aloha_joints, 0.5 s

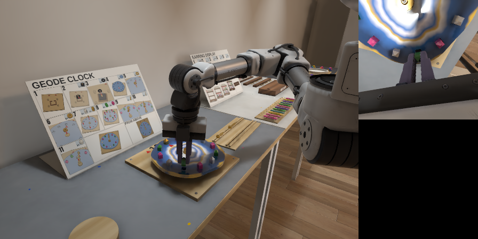R joints 50 103 -82 137 -76 86 -45, 547 108 77, 1 -1 -100, -74 -67 0, 11. Torso joints 601. Base. Camera 127 479 426, 71 -59 -38, -64 -77 1
[0.881, 1.801, -1.434, 2.385, -1.321, 1.502, -0.794, 0.10, 0.601, 0.000, 0.000, 0.000]

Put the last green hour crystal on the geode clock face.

[0.881, 1.789, -1.467, 2.393, -1.354, 1.487, -0.792, 0.00, 0.601, 0.000, 0.000, 0.000]
